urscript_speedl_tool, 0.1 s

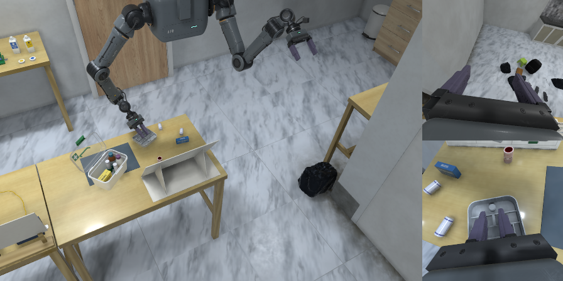R -361 1624 1504, 56 71 -44, -62 0 -78, 26. L 487 963 1437, 42 50 -76, -87 0 -49, 94. Base. Camera 2465, 2 74 67, 100 -3 0

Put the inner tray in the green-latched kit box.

speedl(in_tool([-0.004, 0.004, 0.022, 0.00, 0.00, 0.00]), a=5) # right
rq_move(183) # right
speedl(in_tool([0.000, 0.000, 0.000, 0.00, 0.00, 0.00]), a=5) # left
rq_move(0) # left
set_base([0.000, 0.000, 0.00])
